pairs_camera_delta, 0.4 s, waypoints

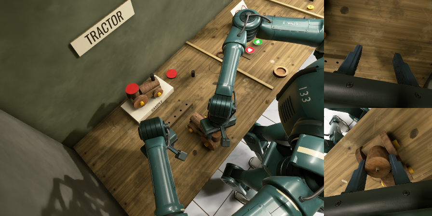R 203 96 765, 16 48 86, -93 36 -3, 41. L 6 158 708, 15 48 87, -75 63 -22, 58. Base. Camera 827, -16 -48 -86

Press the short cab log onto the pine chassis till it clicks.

R: position x=+1 y=+3 z=+5 rotation rx=-0.1 ry=+0.1 rz=-0.1 grip=-10 | L: position x=+0 y=+0 z=+0 | base forward=+0 left=+0 turn_left=+0.0
